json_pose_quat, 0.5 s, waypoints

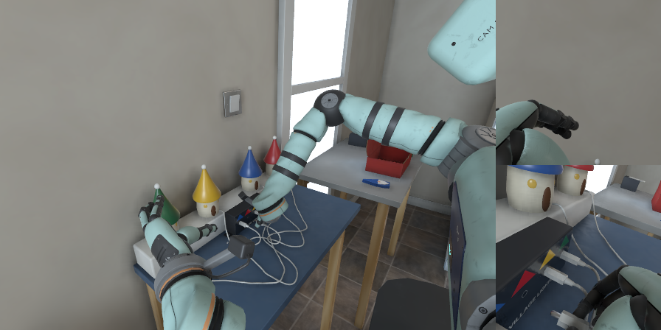R 551 -183 35, 48 3 -87, -10 -99 -8, 2, tips 14 27 90, 15 47 92, 6 37 55. L 478 170 300, 44 -87 -22, -86 -33 -40, 81, tips 13 10 103, 18 -89 104, 3 -89 105. Base. Camera 191 399 533, 53 -76 -39, -83 -56 -3
{"right": {"position": [0.551, -0.183, 0.035], "rotation": [0.029, -0.966, 0.057, -0.249], "gripper": 0.002, "thumb": [0.014, 0.027, 0.090], "index": [0.015, 0.047, 0.092], "middle": [0.006, 0.037, 0.055]}, "left": {"position": [0.478, 0.170, 0.300], "rotation": [0.208, 0.564, -0.542, 0.588], "gripper": 0.081, "thumb": [0.013, 0.010, 0.103], "index": [0.018, -0.089, 0.104], "middle": [0.003, -0.089, 0.105]}, "base": [0.000, 0.000, 0.000]}

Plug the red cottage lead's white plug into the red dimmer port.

{"right": {"position": [0.562, -0.187, 0.034], "rotation": [0.026, -0.968, 0.066, -0.239], "gripper": 0.000, "thumb": [0.015, 0.030, 0.089], "index": [0.016, 0.043, 0.090], "middle": [0.006, 0.037, 0.056]}, "left": {"position": [0.478, 0.171, 0.300]}}
